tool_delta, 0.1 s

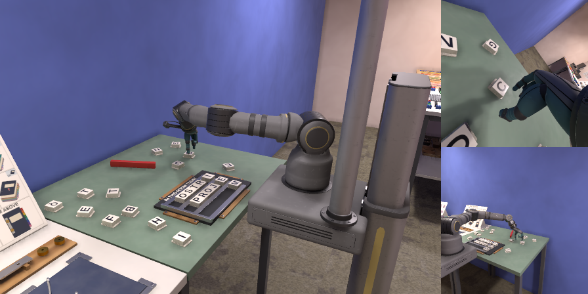R -105 537 1385, 1 100 -1, 31 0 95, 31, tips 12 9 105, 13 69 106, 6 36 62. Base. Camera 587, 1 35 93, 100 -3 0

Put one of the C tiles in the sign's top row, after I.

R521528514499501497501t500500500m500500500 B500500500
